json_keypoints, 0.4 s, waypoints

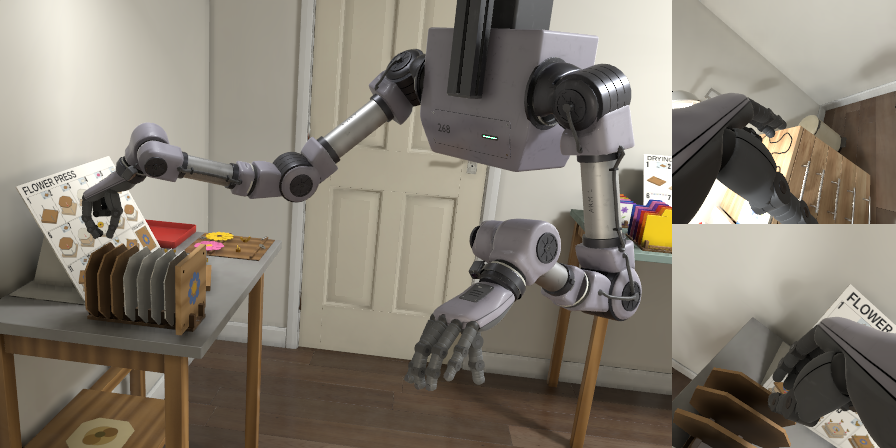R 657 -480 189, 0 2 -100, 75 -66 -1, 12, tips 15 33 124, 22 61 125, 5 60 125, -11 40 66, -27 38 59. L 420 324 180, 24 18 -96, -97 9 -22, 96, tips 15 12 123, 26 -105 124, 5 -106 125, -16 -106 122, -40 -102 103. Base. Camera 1008 841 606, -57 -77 -28, -81 58 6
{"right": {"points": [657.1, -481.8, 308.8, 644.5, -469.3, 189.1, 668.6, -490.5, 188.6], "thumb": [15.3, 33.2, 124.1], "index": [21.7, 60.7, 125.3], "middle": [5.0, 60.0, 125.1], "ring": [-11.3, 40.5, 66.3], "little": [-27.0, 37.5, 59.3]}, "left": {"points": [391.4, 303.0, 294.6, 363.4, 329.5, 167.1, 476.0, 319.4, 192.9], "thumb": [15.0, 12.0, 123.1], "index": [25.9, -105.4, 124.4], "middle": [5.0, -106.2, 125.3], "ring": [-16.1, -106.3, 121.7], "little": [-39.7, -102.0, 103.2]}, "base": [0.0, 0.0, 0.000]}

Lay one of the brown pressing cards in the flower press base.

{"right": {"points": [664.4, -481.8, 293.5, 652.7, -470.4, 173.5, 676.3, -492.4, 173.4], "thumb": [15.3, 33.0, 124.1], "index": [21.4, 60.5, 125.0], "middle": [5.0, 60.1, 125.0], "little": [-26.9, 38.0, 60.0]}, "left": {"points": [391.1, 303.2, 294.4, 362.9, 329.5, 166.8, 475.5, 319.3, 192.5]}, "base": [0.0, 0.1, 0.000]}
